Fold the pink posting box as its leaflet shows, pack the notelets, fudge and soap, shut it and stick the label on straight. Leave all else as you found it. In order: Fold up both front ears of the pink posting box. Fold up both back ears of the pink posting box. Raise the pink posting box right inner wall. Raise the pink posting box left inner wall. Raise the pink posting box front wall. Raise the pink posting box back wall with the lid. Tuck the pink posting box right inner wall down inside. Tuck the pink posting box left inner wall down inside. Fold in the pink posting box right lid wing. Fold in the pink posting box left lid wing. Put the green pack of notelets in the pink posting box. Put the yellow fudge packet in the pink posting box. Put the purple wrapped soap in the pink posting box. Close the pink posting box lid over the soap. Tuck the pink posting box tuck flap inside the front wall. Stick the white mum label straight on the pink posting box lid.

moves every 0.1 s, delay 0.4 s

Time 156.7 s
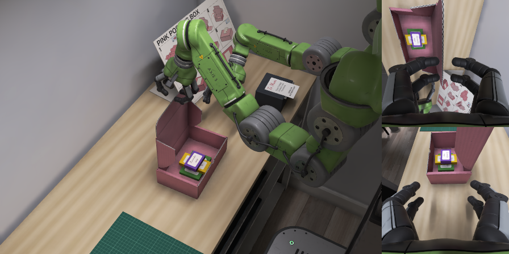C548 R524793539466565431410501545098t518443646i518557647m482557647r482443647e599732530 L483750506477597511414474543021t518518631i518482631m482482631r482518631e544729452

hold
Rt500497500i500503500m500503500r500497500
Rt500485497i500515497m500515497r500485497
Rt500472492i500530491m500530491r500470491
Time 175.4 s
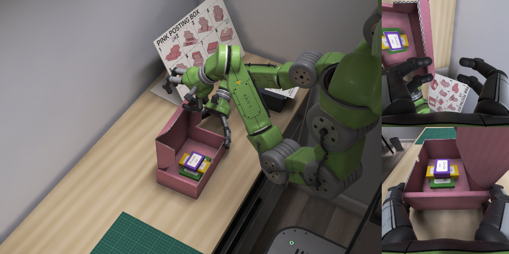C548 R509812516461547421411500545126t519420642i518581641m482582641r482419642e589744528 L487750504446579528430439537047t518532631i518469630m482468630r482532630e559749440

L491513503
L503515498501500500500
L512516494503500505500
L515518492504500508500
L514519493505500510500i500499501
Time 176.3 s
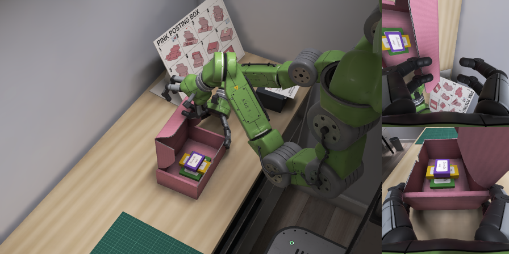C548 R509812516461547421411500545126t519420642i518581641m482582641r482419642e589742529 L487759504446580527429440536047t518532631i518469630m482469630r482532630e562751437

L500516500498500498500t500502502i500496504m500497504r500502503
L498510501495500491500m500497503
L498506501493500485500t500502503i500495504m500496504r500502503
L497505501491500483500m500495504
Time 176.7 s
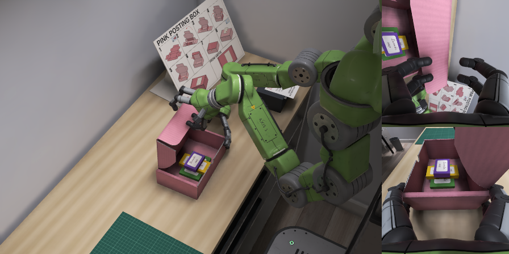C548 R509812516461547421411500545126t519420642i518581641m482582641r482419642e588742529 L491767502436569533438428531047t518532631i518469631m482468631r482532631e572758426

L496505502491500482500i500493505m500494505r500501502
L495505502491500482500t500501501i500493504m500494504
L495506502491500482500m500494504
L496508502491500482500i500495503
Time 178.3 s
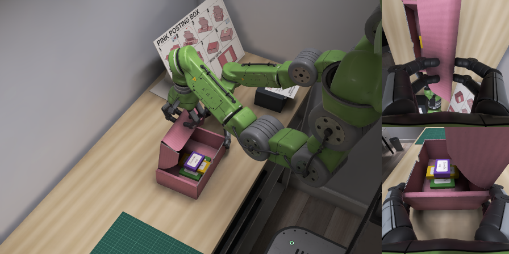C548 R509812516460547421411500545126t519420642i518581641m482582641r482419642e588742529 L491776502497600502411497545023t518522629i518483626m482483626r482521631e545736450

Lt500498500i500501502m500501502
Li500504502m500504501
L504504497499500499500t500504505i500499507m500499507r500505506
L511509494497500495500i500500508m500500508
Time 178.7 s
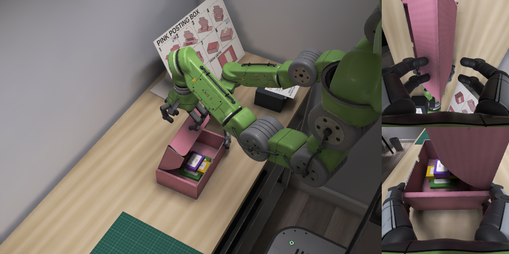C548 R509812516460547421411500545126t519420642i518581641m482582641r482419642e589742529 L490777502498600501411497545055t518533631i518461630m482461630r482533630e545736450

L515515491496500493500i500501507m500501507
L516517491498500495500i500504504m500504504
L516519491i500505502m500506502
L516520492501500502500t500501500i500506500m500507500
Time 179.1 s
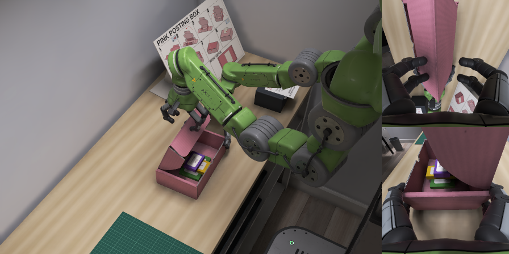C548 R509812516460547421411500545126t519420642i518581641m482582641r482419642e589742529 L491777502499600501411498545056t518532632i518460633m482460633r482532632e545736449

L514520493502500505500i500507499m500508499
L513521493504500508500i500508498m500508498
L512521494506500511500i500508498m500509498
L511520495507500515500i500508498m500509497
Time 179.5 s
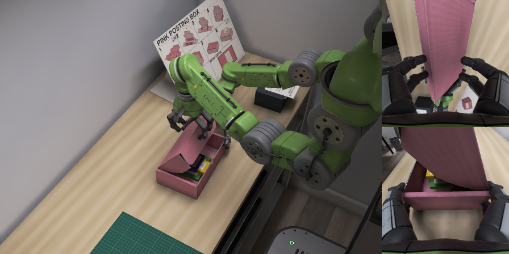C548 R509812516460547421411500545126t519420642i518581641m482582641r482419642e589743529 L498784498506600497411506545061t518535636i518458640m482458640r482537636e547738447

L507515496507500514500i500508498
Lm500508498
Li500506499
L498501501m500506499
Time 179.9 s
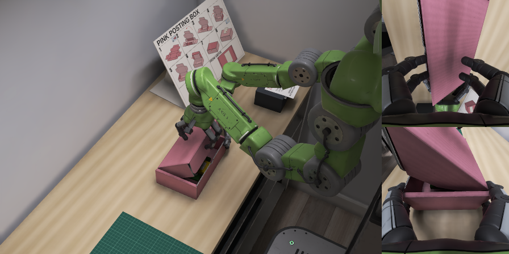C548 R509812516460547421411500545126t519420642i518581641m482582641r482419642e589742529 L503792496496600502411495545059t518536636i518461638m482461638r482536636e557747440

Li500505499
L500503500502500503500
L502508499504500507500
L504512498505500509500
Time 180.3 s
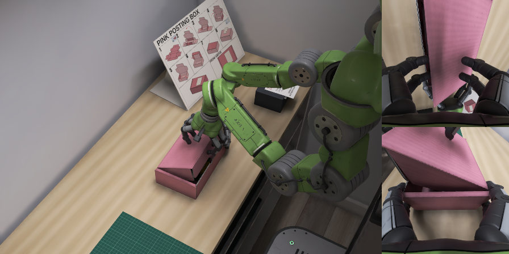C548 R509812516460547421411500545126t519420642i518581641m482582641r482419642e589742529 L505795495484598508412483545056t518536636i518464636m482464636r482536636e564752433

L504513497505501510500
L503511498504501508500
Li500503501m500504500
Li500502501m500503500
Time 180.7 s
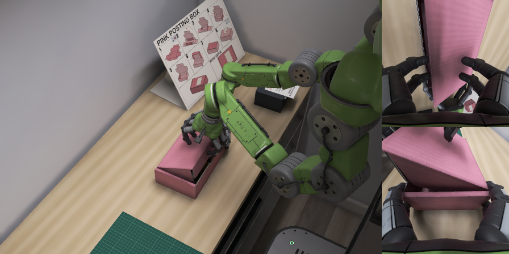C548 R509812516460547421411500546126t519420642i518581641m482582641r482419642e589743529 L505797494481598510413478544056t518536636i518465636m482464636r482536636e566754431

hold
Li500501500m500502500
L502500499501500502500
L507501496502500504500i500501500m500501501
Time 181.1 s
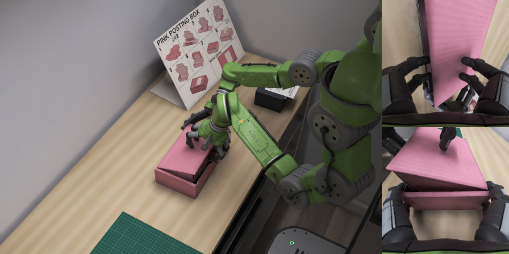C548 R509812516460547421411500546126t519420642i518581641m482582641r482419642e589743529 L507801494472595515416468544054t518536636i518466636m482466636r482536636e571757425

L511502494503500505500
L512501493503500506500i500500501
Rt499511505i500481508m500460510r500540510 L510501494500500501500i500499500m500499500
Rt499509504i500485507m500467510r500532510 L507501496496500492500i500498500m500498500
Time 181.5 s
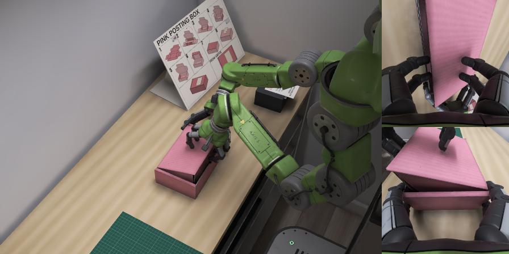C548 R509812516460547421411500546126t519420642i518581641m482582641r482419642e589743529 L507801493470594515416467544055t518536636i518465636m482465636r482536636e572757425

Rt500504502i500492504m500484507r500516507 L504501498492500485500
R502501498t500501500i500499500m500499500r500501500 L503502499491500482500t500500501m500498500
Rt500500499i500499500m500499500r500501500 L503503499491500483500r500498500
Rt500500499i500499500m500499500r500501500 L503506498492501485500
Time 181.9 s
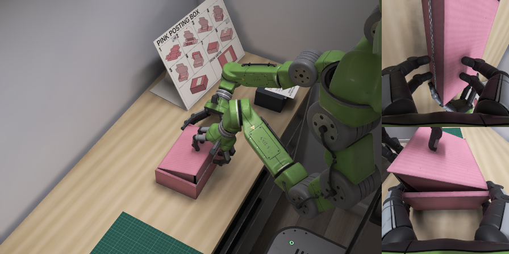C548 R509812516460547421411500545126t519420642i518582641m482582641r482419642e589743529 L511801491467593517417463543055t518537636i518465637m482466637r482538637e577758419

Rt500501500m500498501 L502508498493501487500r500498500e482495518
Rt499500500i500499500m500499501r500501500 L502510498494500489500t500499500e484496516
Rt499493495i500506496m500505496r500494495 L501508499496500492500e488497511
Rt499485489i500516491m500512492r500486491 L501504499r500501500e494498506
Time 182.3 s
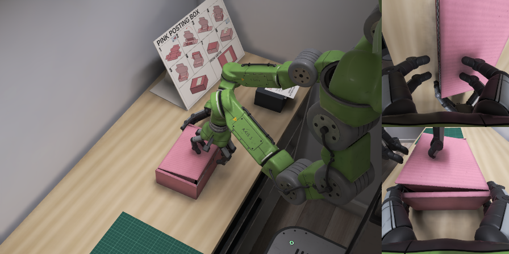C548 R509812516460547421411500545126t519418641i518584640m482585640r482416640e589743529 L513803490490599505412489546057t518537637i518464637m482464637r482537637e569755428

Rt499485489i500518489m500513491r500486491 Lr500501500e498500502
R501499500t500492495i500515490m500508495r500492495 L502503499r500502500
Rt500499500i500502498m500502499
Ri500495503
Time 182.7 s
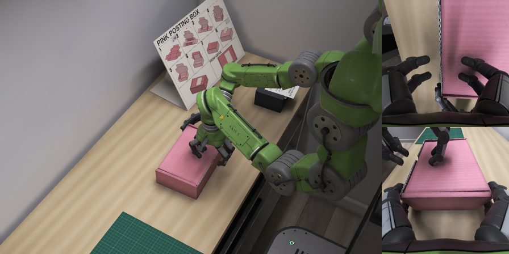C548 R509812516461547421410500544126t519414638i518587637m482588638r482414638e589743528 L514806490504600498412504547056t518536636i518464637m482464637r482535636e563753434

R502497502t500503503i500496503m500497502r500501501 L502502499t500498499i500502497m500502497r500499498
R510488517t500503502i500494503m500496502 L501497499t500496499i500505499m500505499r500495499
R518479533502501500500t500505503i500495504m500494504r500507504 L501490499t500490497i500514497m500514497r500486496
R521474536508502501500i500498501m500499501r500502501 L501484500t500483494i500524492m500524492r500476491
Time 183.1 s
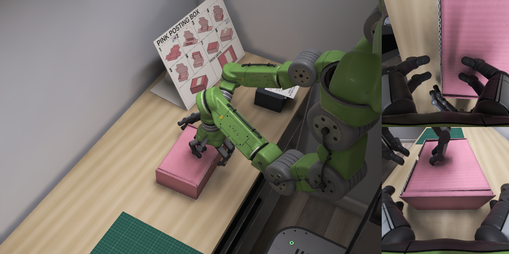C548 R510812516461547421410500544126t518403631i518602629m482598632r482405633e589743529 L514806490504600498412504547056t518536636i518464637m482464637r482536636e563753434

R520474529514502503500t500504504i500495503m500496503r500504503 L502483500t500483493i500524490m500524490r500476490
R517476520518502503500i500493504m500497502r500506504 L501483499t500506498i500492498m500493498r500507499
R514478516519502503500t500505504m500495503 L499484497500499500500t500500501i500494502m500494502r500506503
R512479514519502503500t500506504i500494504m500492505r500507504 L496486494t500506502i500488503m500488503r500512504
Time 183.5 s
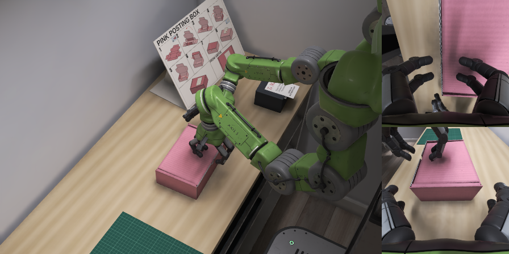C548 R514807525460549422411499546126t518407634i518595634m482593635r482408635e592741530 L514803490504600498412505547040t518529634i518473634m482473634r482527633e563752434

R511480515519502503500t500508505i500493505m500490506r500507505 L492488491499498499500t500500501i500497501m500496501r500504501
R510483515518502503500t500509506i500489507m500494504r500504503 L485491485500496500500t500503500i500497500r500504500
R509486515517501504500t500505503i500489507m500493504r500505503 L478494478500494500500t500499500i500501500m500501500r500500499
R506489515515500504500t500508504i500490505m500490505r500505503 L474497473500493500500i500501500m500501500r500499500
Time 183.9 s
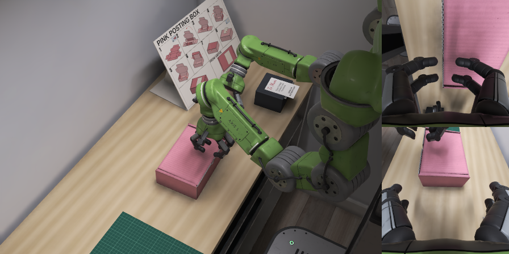C548 R521798535455565439413483546126t518412638i518589637m482589637r482413639e604740524 L514797489504600498411505546029t518523631i518478630m482479630r482521630e562750434

R504491515513499505500t500509503i500495503m500489504r500507504 L473497472500493501500t500496500i500503500m500503500r500497500
R502494514512498505500i500496501m500490503r500511503 L473498472500493501500t500497499i500502499m500503499r500498499
R501497514511498504500t500505501i500494501m500492501r500512502 L473497473500493501500t500494497i500508497m500508497r500492497
R500498514510498504500t500504500m500494500r500507501 L473497472499493501500t500500499i500501500m500501500r500499500
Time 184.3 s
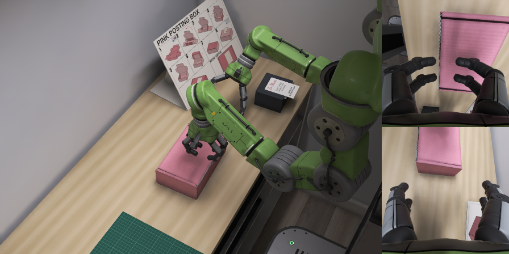C548 R524791542450575458416467542126t518421644i518578645m482580643r482419643e612740517 L507794482505600498409505540032t518524631i518476631m482476631r482524630e560748433

R500499514509498505500t500505500i500493500m500494500r500506500 L473498472499493501500t500496498i500508497m500508497r500492497
R500498514509498505500t500508500i500490500m500495500r500505500 L473497472500493501500t500501502i500500502m500500502r500500502
R499498514509498505500t500509500i500489500m500494500r500507500 L474497472500493500500t500497502i500502502m500502502r500497502
R499499514509497505500t500508500i500490500m500494500r500505500 L473497472500493501500t500500501i500501501m500501501r500499501
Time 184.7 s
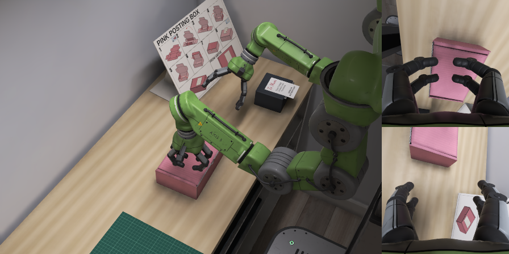C548 R524789549446578470417455533124t518431647i518570647m482568646r482432646e615741515 L495793471505600499405505531022t518519629i518481629m482481629r482519629e556747431

R500499514509497504500t500507500i500495500m500492500r500507500 L473498472499493501500t500494497i500509496m500509496r500491496
R500498514509498504500t500506500i500496500r500511500 L473497473499493501500t500498500i500502500m500502500r500498500
R499499514509498505500t500506500i500494500m500493500r500507500 L473497473500493501500t500498500i500502500m500502500r500498500
R499500514509498505500t500506500i500490500m500494500r500505500 L473497472500493501500t500494497i500509496m500509496r500491496
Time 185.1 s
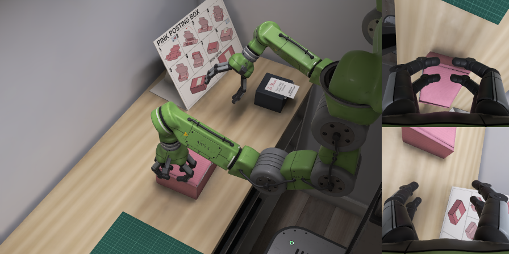C548 R524789555441577478420446524102t518441647i518559647m482561646r482439647e616742514 L483792459505600499402505521019t518518631i518483631m482483631r482517630e550746430

R500499514509498505500t500506500i500489500m500492500r500507500 L474497472500493501500t500497500i500503501m500503501r500497501
R500498514509497505500t500506500i500490500m500489500r500511500 L474497473500493501500t500497501
R500499514509497505500t500506500i500495500m500493500r500512500 L474496472500493501500t500498500i500502500m500502500r500498500
R500499514510498505500t500506500i500495500m500495500r500505500 L474497473500493501500t500491495i500513492m500513492r500487492
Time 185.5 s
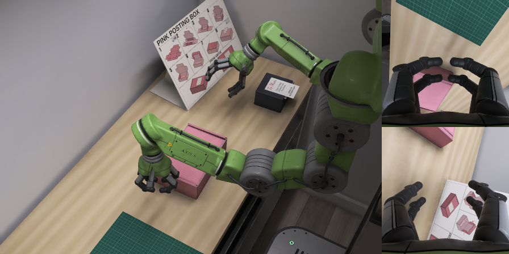C548 R523789562437576485423438514087t518449647i518552647m482553646r482448647e616744515 L471791447505600500401505510011t518515630i518488629m482488629r482513629e542744428

R500499513509498504500t500507500i500495500m500495500r500505500 L475497475499494501500t500497501i500503501m500503501r500497501
R500499508t500503500i500495500m500495500r500504500 L485498484t500498503i500501503m500502503r500498503
R500499503502500501500t500505500m500495500 L495498494500499501500t500498502
Rt500506499i500492499m500492500r500508499 Lt500499500i500501500m500502499r500498499
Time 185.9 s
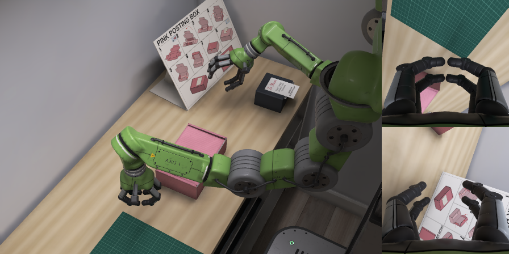C548 R522788568432573492427432502069t518456647i518542647m482543646r482459647e616746515 L460790436505600501400505500001t518510629i518493629m482493629r482508629e533741424

Rt500514497i500481496m500482497r500518496 L502498500t500498498i500504498m500504497r500496497
R502499500t500501500i500501500m500499500r500499500 Lm500505497
Rt500496501m500505501r500494501 Lr500496498
Lm500504498
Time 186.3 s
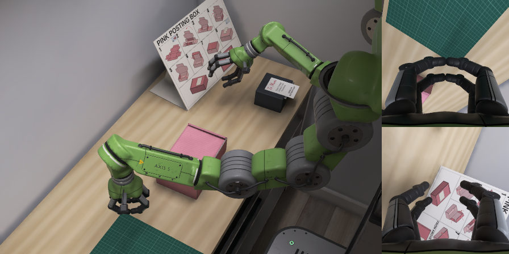C548 R522788571430571496429430496058t518463647i518537647m482538646r482463647e617747515 L454790430504600500400504496000t518507631i518494631m482494632r482507631e528739422

R502500500 Lr500497498
Ri500501500 Lt500498499m500503498
R502499500
hold
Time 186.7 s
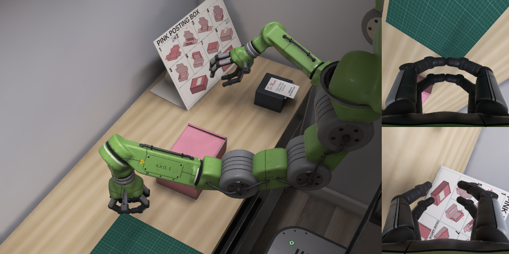C548 R522788571430571496429430496052t518466647i518534647m482534646r482466646e617747515 L454790430504600500400504496000t518507630i518495630m482494631r482506630e528739422

hold
B498501497
B493504486
Li500503498 B485509471
Lm500502498r500498498 B478514456
B471519444
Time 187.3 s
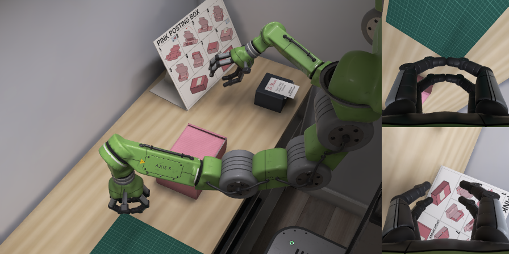C548 R522788571430571496429430496056t518464647i518536647m482536647r482464646e617747515 L454790430504600500400504496000t518508631i518495630m482494631r482507630e528739422

Lt500499499i500502499 B466522434
B463525428
Lr500498499 B463526425
Le499504501 B463525426
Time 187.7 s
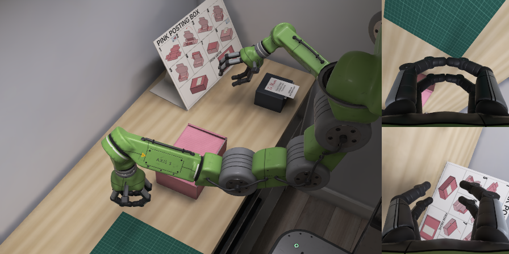C548 R534789573430571501429430502056t518464647i518536647m482536647r482464646e625747509 L456790438504600500400504504000t518508631i518495630m482494630r482507630e529739423

B465524430
B469521438
B474517448
B480512461
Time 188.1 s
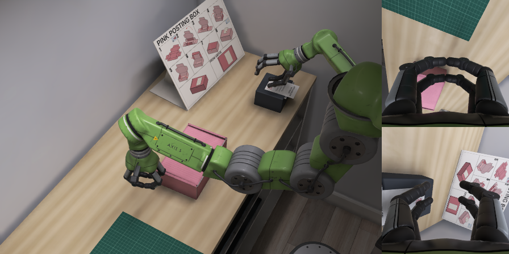C548 R569788570431571515431429516056t518464647i518536647m482536647r482464646e644747491 L465789454503600499403504524000t518508630i518495630m482494630r482507630e533739426

B488508476
hold
hold
hold
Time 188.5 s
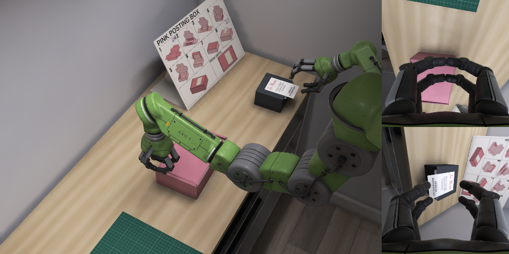C548 R598788563435571528435430528056t518464647i518536647m482536647r482464646e658747471 L474790468503600499409504541000t518508630i518495630m482494630r482507630e536739428

hold
hold
hold
hold
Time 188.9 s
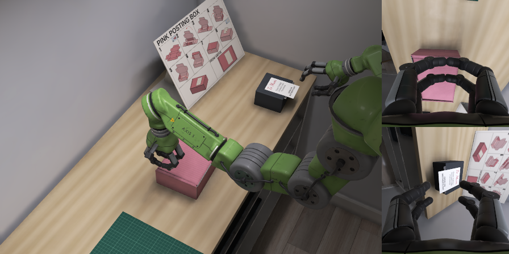C548 R604788561437571531436430531056t518464647i518536647m482536647r482464646e660747467 L477790471503600499411504545000t518508630i518495630m482494630r482507630e537739428

Lm500502499
hold
hold
R500507501503500507500t500501500i500499500m500499500r500501500
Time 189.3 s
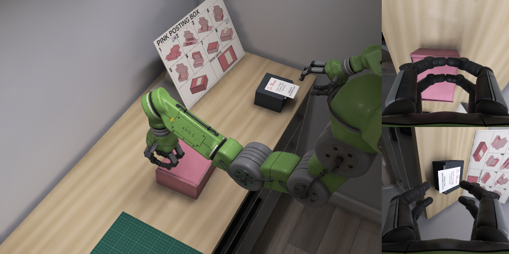C548 R604788561437571530436430531056t518464647i518536647m482536647r482464646e660747466 L477790471503600498411504545000t518508630i518495630m482494630r482507630e537739428

R500513501507500513500t500502500i500497500m500497500r500502500
R501517501508501516500t500506499i500492499m500492499r500508499
R501516501508501517500t500505500i500496500m500495500r500504500
R501517502509501517500t500505500i500495500m500495500r500504500
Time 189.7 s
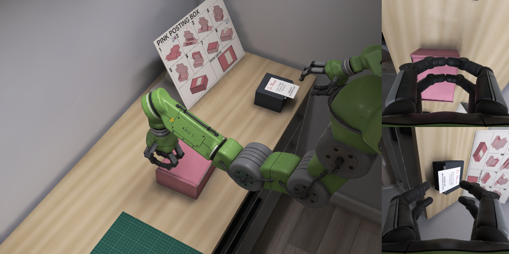C548 R604788561437571530436430531056t518464647i518536647m482536647r482464646e660747467 L477790471503600498411504545000t518508630i518495630m482494630r482507630e537739428

R501517503509501516500t500504500i500496500m500496500r500504500
R500518502508501516500t500505500i500495500m500495500r500504500
R499517502508501516500t500505500i500495500m500495500r500504500
R498516502509500516500t500505500i500495500m500495500r500504500
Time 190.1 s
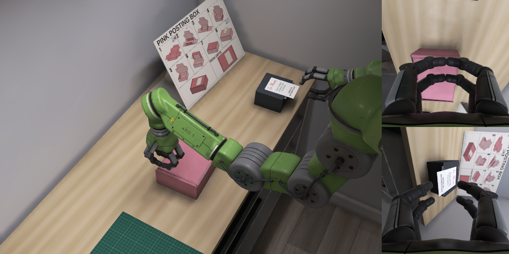C548 R603794562424553537452415524046t518469646i518530646m482530646r482469646e662752463 L477790471503600499411504545000t518508630i518495630m482494630r482507630e537739428

R496513503509500516500t500505500i500495500m500495500r500504500
R494512503508500517500t500505500i500495500m500495500r500504500
R492510504508501515500t500505500i500495500m500495500r500504500
R491505505505501510500i500496500m500496500r500504500
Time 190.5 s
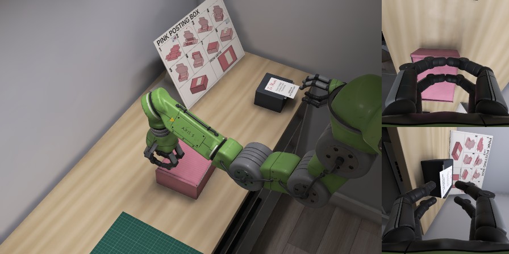C548 R603801564414530542474404514035t518475646i518526646m482526646r482473646e662757464 L477790471503600498411504545000t518508630i518495630m482494630r482507630e537739428

R490501505t500504500i500496500m500496500
R489499504i500497500m500497500r500504500
R490499504 Lm500501499r500499499
R493498503r500504500
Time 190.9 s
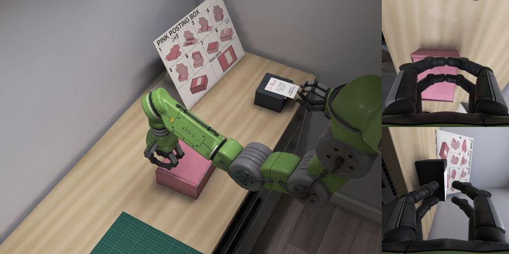C548 R600806565411504545497400502023t518481646i518520646m482520646r482478646e661759474 L477790471503600498411504545000t518508630i518495630m482494630r482507630e537739428

Rt500502499i500496499m500496499
Rt500499500i500499500m500499500 Lm500502499r500498499
Rt500502500i500498500m500498500
Rt500503501i500496501m500496501r500504501
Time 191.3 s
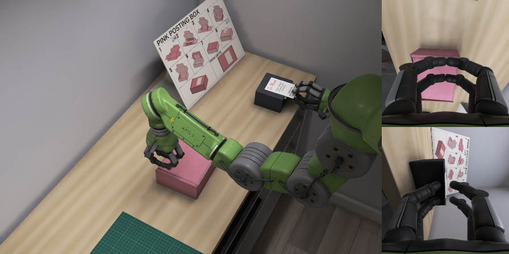C548 R595806568411500545500400500015t518485646i518516646m482516646r482482646e660759479 L477790471503600498411504545000t518508630i518495630m482494630r482507630e537739428

Rt500504500
Rt500505500i500495500m500495500r500504500
Rt500505500i500494500m500494500r500506500
Rt500504500i500494500m500494500r500506500 Lt500499499
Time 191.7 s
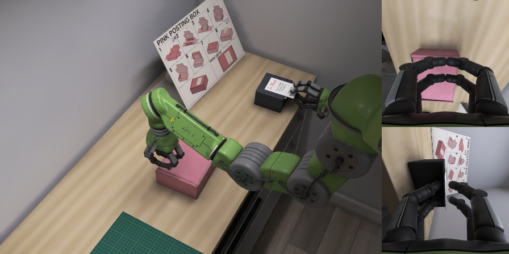C548 R595806568411500545500400500013t518485646i518514646m482514646r482484646e659758480 L477790471503600498411504545000t518508630i518495630m482494630r482507629e537739428

Rt500505500i500495500r500505500
Rt500501500i500498499m500497499r500502499
Rt500504498i500493496m500493496r500506497
Rt500507496i500488494m500488494r500511495
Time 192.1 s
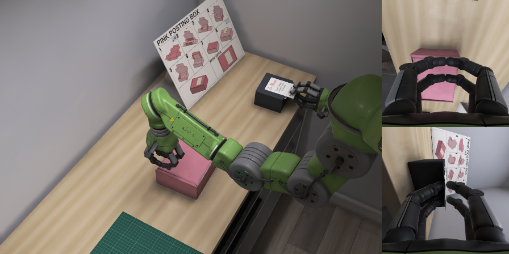C548 R595806568411500545500400500002t518491646i518509647m482509647r482489647e659758480 L477790471503600498411504545000t518508630i518495630m482494630r482507629e537739428

Rt500509495i500486493m500486493r500512494
R502499499i500487494 L502500502m500503499r500497499
R506497497 L506505514
R511494494 L511510529500501500500
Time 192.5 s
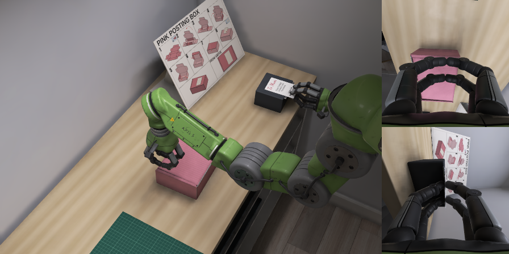C548 R595806568411500545500400500000t518493647i518506647m482506647r482493647e659758480 L477790471503600498411504545000t518508630i518495630m482494630r482507629e537739428

R516487491498500496500i500488494m500488494 L513513537
R517478491496500491500 L511511535
R512471494494500487500 L507507521
R505469496492500485500 L503502507
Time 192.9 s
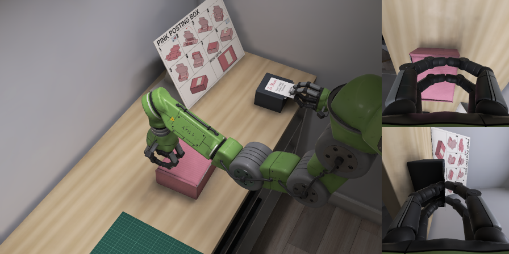C548 R595805568411500545500400500000t518493646i518505646m482505646r482493646e659759479 L477791473503600498411504545000t518508630i518495630m482494630r482507630e537739429

R499468500492500483500 Lm500502499r500498499
R493470500492500483500
R485473496492500484500 Lt500498499
R478477488492500486500
